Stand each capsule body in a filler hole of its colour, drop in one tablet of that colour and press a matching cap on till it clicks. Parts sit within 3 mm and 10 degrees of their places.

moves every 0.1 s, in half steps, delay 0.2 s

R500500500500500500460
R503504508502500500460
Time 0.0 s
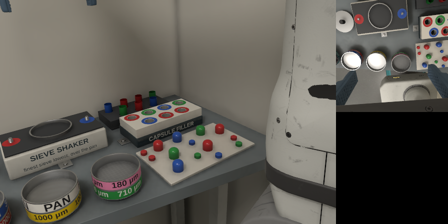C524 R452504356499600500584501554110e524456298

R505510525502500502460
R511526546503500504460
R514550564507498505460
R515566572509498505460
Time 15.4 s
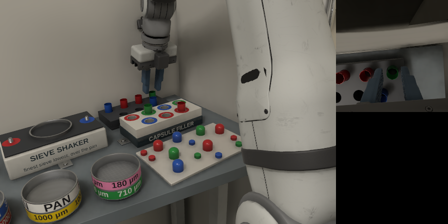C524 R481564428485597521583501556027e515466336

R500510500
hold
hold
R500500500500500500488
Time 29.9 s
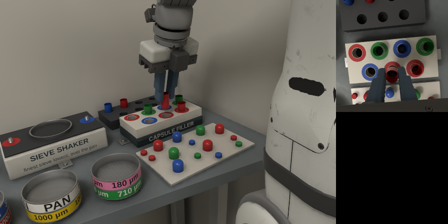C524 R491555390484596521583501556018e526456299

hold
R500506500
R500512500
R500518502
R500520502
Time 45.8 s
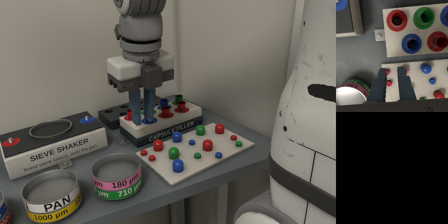C524 R480559368493599509582501557016e528456294

R503516494492500497500
hold
hold
hold
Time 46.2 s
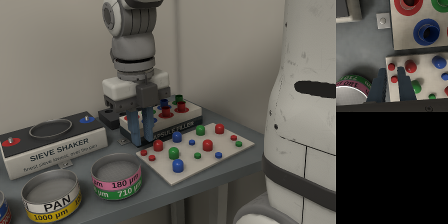C524 R480566363499600500583501556016e524456300

R498510500
R500522500
R500528500
R500526500
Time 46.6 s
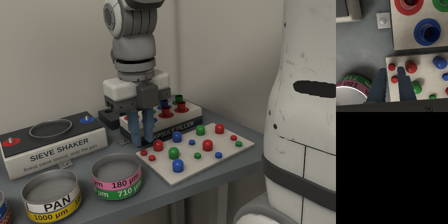C524 R480568363499600500583501556016e523456301

R500520500
R500512500
R500504500
hold
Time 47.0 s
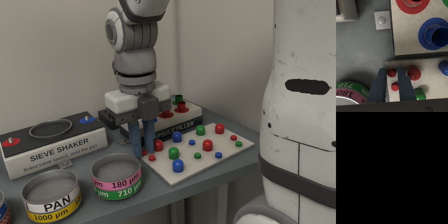C524 R480573363499600500583501556016e522457303

R500500500500500500495
hold
R500500500
hold
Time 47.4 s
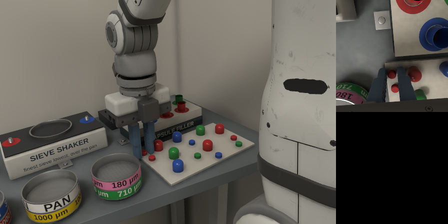C524 R480573363499600500583501556013e522457303

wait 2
R500482502
R497460508
R493440525
R484434548
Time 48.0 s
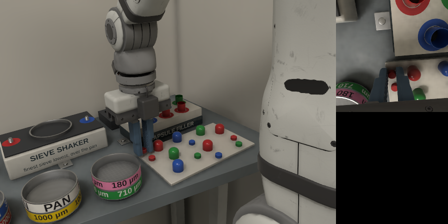C524 R479569364499600500583501556013e523456302

R477442570
R474456581
R474476579
R478492568
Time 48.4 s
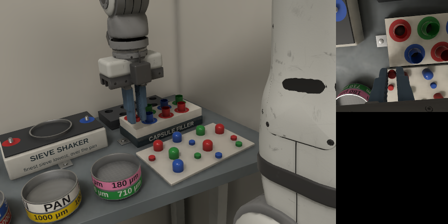C524 R476558375499600500582501557013e522457304

R486506547
R493514525
hold
R500504502
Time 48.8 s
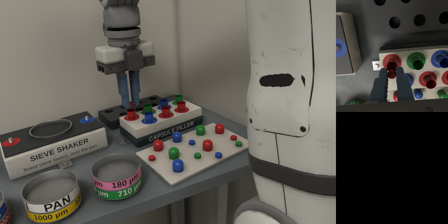C524 R472558388499600499582501557013e515459316

hold
hold
R500506500
R498510500500500500504
R498508500
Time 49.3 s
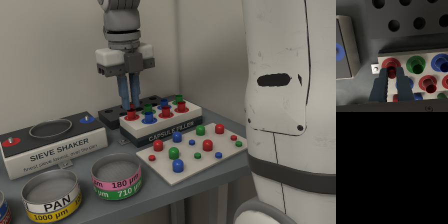C524 R472558388499600500582501557013e515459316

hold
hold
hold
hold
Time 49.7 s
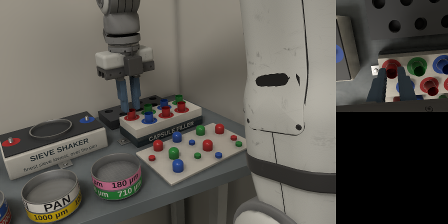C524 R472560388499600500582501557017e515459317

hold
R503486494
R506474487
R517478458
R529496429
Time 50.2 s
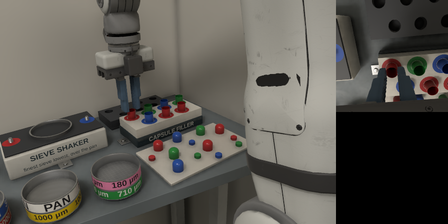C524 R472559388499600499582501557017e515459316

R537512410
R540524406
R537534414500500498500
R531538427
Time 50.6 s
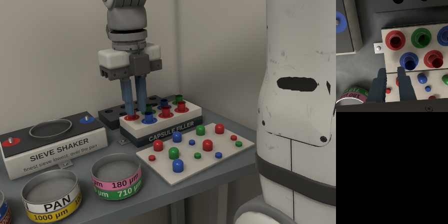C524 R477557375499600500582501557017e522457304

R520534452
R511526475
R503514490
R500506498
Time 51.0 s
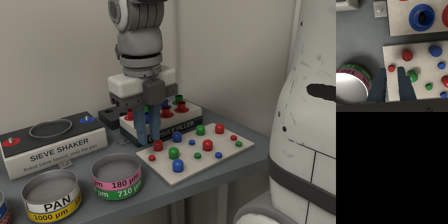C524 R484565359500600500583500556017e528456294

hold
hold
R500510500
R500522500
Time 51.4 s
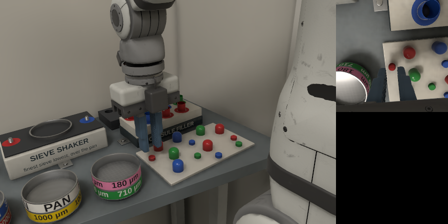C524 R484567358500600500583500556017e528456294

R500528500
R500526500
R500520500
R500512500
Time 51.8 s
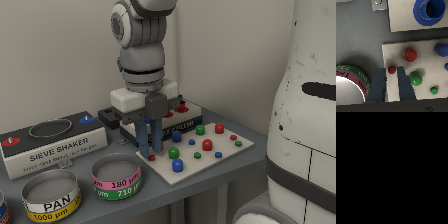C524 R484570358500600500583500556017e526456297

hold
hold
R500500500500500500495
hold
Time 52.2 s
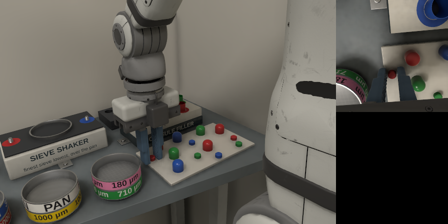C524 R484573358500600500583500556017e525456298

hold
hold
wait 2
R502482502
R501460504
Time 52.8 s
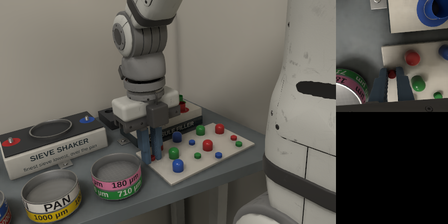C524 R484573358500600500583500556013e525456298

R504436515
R506424531
R512428554
R517444573
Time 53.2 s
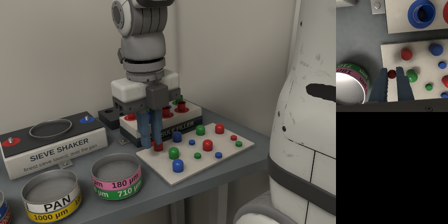C524 R485564361500600500583500556013e528456295

R520468587
R521488593
R518508583
R516518566
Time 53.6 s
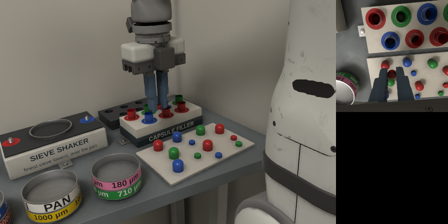C524 R488553376499600500582501557013e526456298

R509522541
R505520523
R501512508
hold
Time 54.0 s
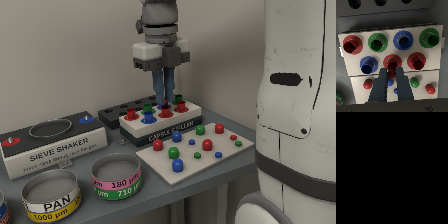C524 R491557389500600500582500557013e521458311

hold
R500500498
hold
R500506500
R500510500500500500504
R500510500
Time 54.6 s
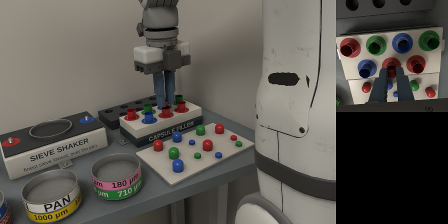C524 R491558389500600500582500557013e521458312

hold
hold
hold
hold
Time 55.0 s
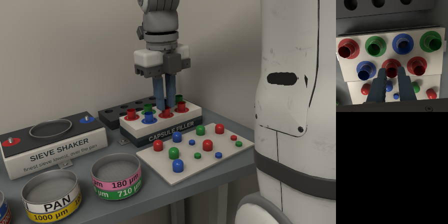C524 R491560389500600500582500557017e521458312

hold
R505488493
R512480483
R531490458
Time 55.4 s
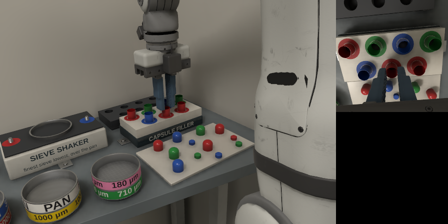C524 R491559389500600500582500557017e521458311

R546510437
R551528428
R546538435
R531536458498500500500
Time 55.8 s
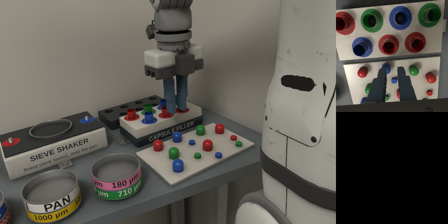C524 R498559379500600500582500557017e524456303

R517528478
R505518493
hold
R500500500
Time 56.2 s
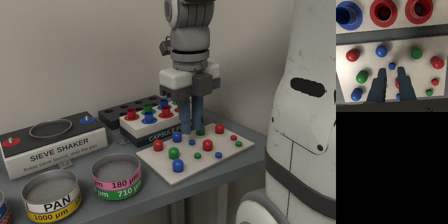C524 R504566371499600500583501556017e527456297

hold
R500500500
R500510502
R500522502
R500528500
R500526500
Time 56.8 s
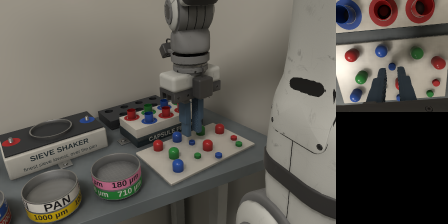C524 R504568371500600500583500556017e526456299

R500518500
R500512500
hold
hold
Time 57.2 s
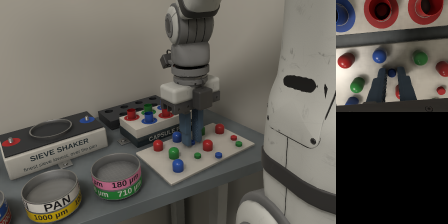C524 R504573372500600500583500556017e525456302

R500500502500500500495
hold
hold
hold
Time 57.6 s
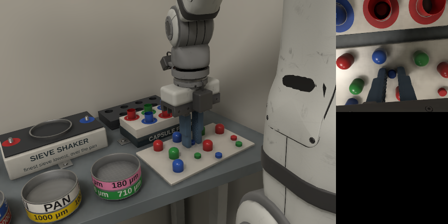C524 R504573372500600500583500556017e525456302

hold
hold
R500482500
R498462504
R492442517
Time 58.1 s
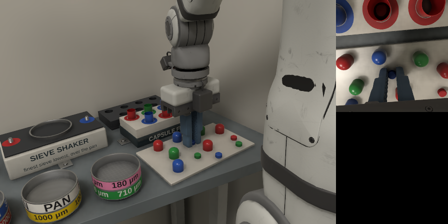C524 R504573372500600500583500556013e525456302

R481432536
R473438557
R465452570
R462470580
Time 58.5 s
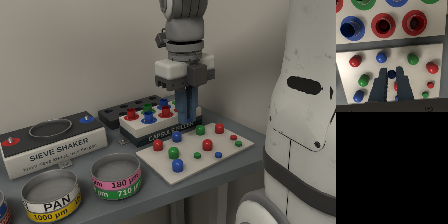C524 R500559379500600500582500557013e525456301

R460484582
R465498574
R470510561
R481516538
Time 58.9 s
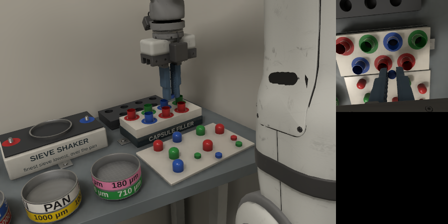C524 R493555393500600499582501557013e522458312

R490516519
R497510506
hold
hold
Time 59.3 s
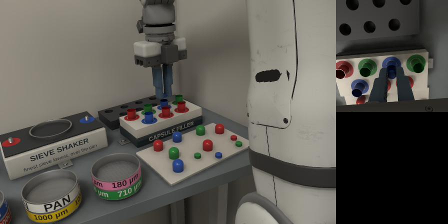C524 R490558401500600499582501557013e518460321

hold
R500506500
R500510500500500500504
R500508500
hold
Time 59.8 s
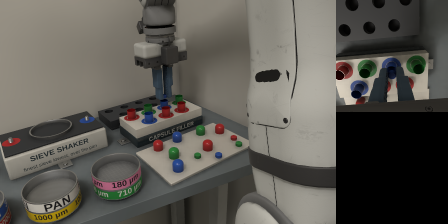C524 R490559401500600500583501557013e518460322

hold
R500500500
hold
hold
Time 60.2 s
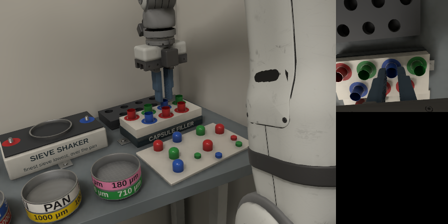C524 R490560401500600500582501557017e518460322

R502488496
R509476491
R529476475
R550488458
R565498444
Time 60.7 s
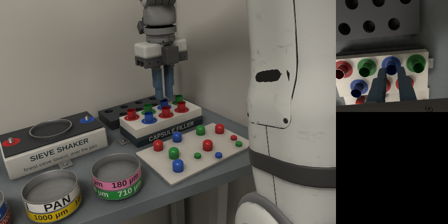C524 R491557399500600500582501557017e520459318

R573506434
R577512433500500500500
R577516433
R575520435
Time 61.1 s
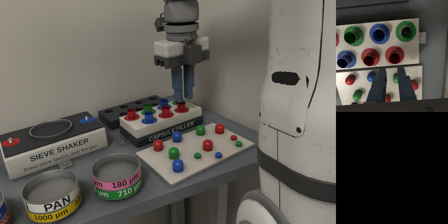C524 R505557387499600500583501557017e525457304

R572524436
R563526443
R552528454
R534526470
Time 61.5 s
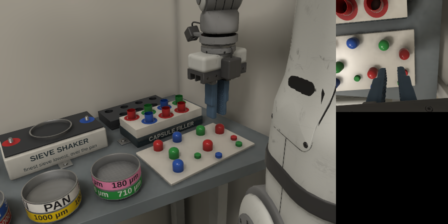C524 R519561375499600500582501557017e527456294

R518520484
R507510495
R502504498
hold
